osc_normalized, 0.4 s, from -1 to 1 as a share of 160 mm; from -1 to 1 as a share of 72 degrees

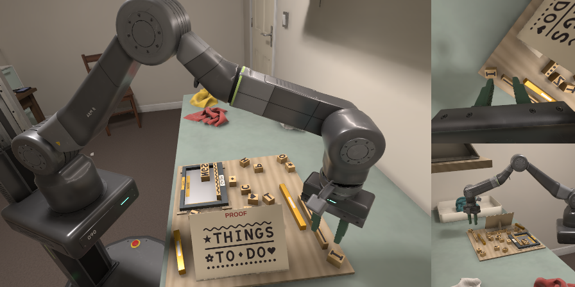R 735 76 87, 0 0 -100, -95 32 0, 36. Base. Camera 681 -294 519, -38 76 -53, 92 39 -9

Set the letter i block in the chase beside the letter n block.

[0.159, -0.074, -0.158, 0.001, -0.004, -0.044, 0.35, 0.000, 0.000, 0.000]
